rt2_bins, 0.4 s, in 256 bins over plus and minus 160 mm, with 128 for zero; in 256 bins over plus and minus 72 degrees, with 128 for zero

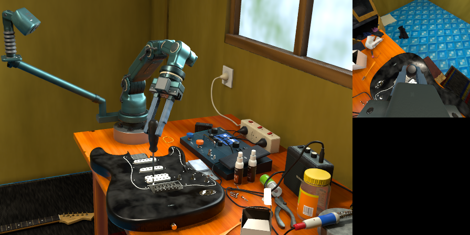R 460 -98 931, 40 -47 -78, -76 -65 0, 23. Camera 1474 -485 1359, -86 38 -34, 40 92 3

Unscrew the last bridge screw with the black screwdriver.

0 128 128 127 128 128 122 255
